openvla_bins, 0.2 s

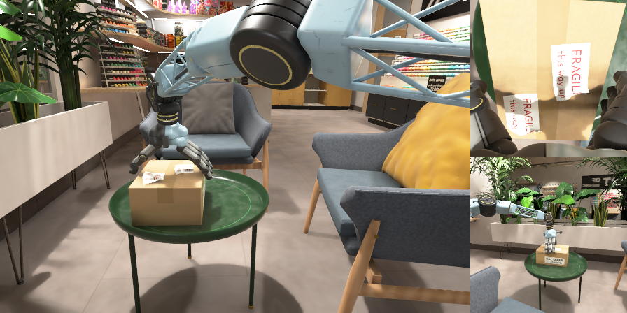R -203 55 896, -3 89 45, 100 0 6, 152, tips 0 -120 155, 30 119 160, 0 118 160, -30 118 160. Camera 815, 2 -96 -28

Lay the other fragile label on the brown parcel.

128 132 129 128 128 128 255 128 128 128 128 128 128 128 128 128 128 128 128
